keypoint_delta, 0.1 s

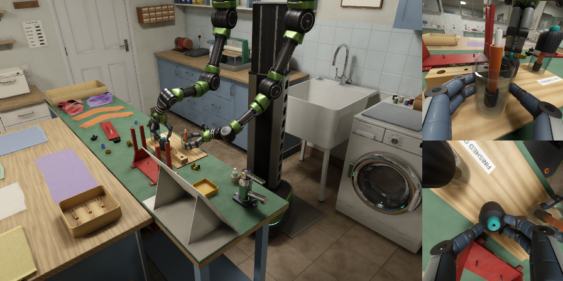R -299 775 1500, 7 100 -2, 100 -7 -1, 33, tips 0 -23 144, 12 27 147, -12 26 147. L -167 811 1483, -94 21 -27, -28 0 96, 52, tips 0 34 145, 12 -35 146, -12 -35 146. Camera 1722, -2 48 88, 100 4 0

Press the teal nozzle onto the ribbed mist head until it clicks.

R506498499456499503529500502t500480501i500515500m500518500 L500500500504500486496500514t500474492i500523494m500524494
